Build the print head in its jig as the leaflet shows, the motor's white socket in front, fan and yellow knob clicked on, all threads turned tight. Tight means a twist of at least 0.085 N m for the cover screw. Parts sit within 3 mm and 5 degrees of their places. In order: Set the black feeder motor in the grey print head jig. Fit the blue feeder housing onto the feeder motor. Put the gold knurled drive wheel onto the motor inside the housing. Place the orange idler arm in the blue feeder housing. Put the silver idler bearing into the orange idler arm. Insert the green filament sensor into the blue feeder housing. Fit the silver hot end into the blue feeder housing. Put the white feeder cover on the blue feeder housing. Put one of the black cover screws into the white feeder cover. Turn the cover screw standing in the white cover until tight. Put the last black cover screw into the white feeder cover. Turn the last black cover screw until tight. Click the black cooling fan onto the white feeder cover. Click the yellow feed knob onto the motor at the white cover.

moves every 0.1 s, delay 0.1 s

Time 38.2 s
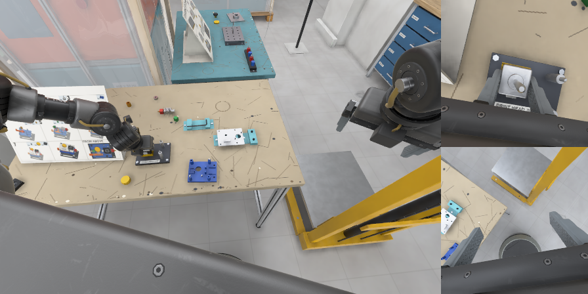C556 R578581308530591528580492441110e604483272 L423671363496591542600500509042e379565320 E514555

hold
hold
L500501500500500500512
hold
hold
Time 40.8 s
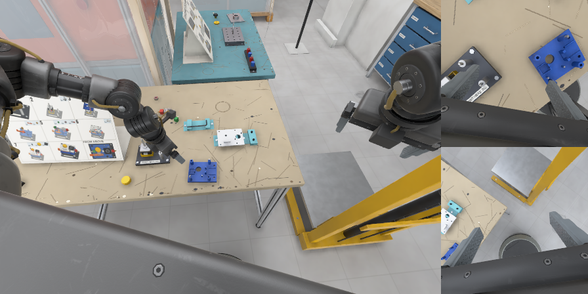C556 R578582308530591528580492440110e604483273 L458657349520596517563501422110e392556331 E514555

L544514482501536494500
L542514482501534494500
L535512484502528494500e521511508
L525508489502520495500
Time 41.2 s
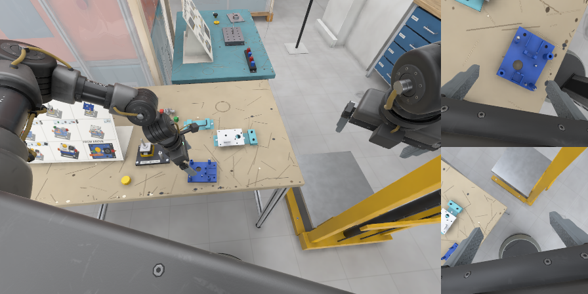C556 R578582308530591528580492441110e604483273 L475663342532595505520499402110e401562335 E514555

L513504495501511497500
hold
hold
L499500499
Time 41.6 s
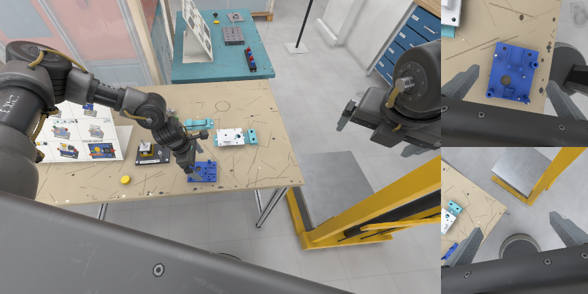C556 R578581308530591528580492441110e604483272 L481665339537593500501500400110e405563336 E514555

hold
L500504500
L500512500
L499521500
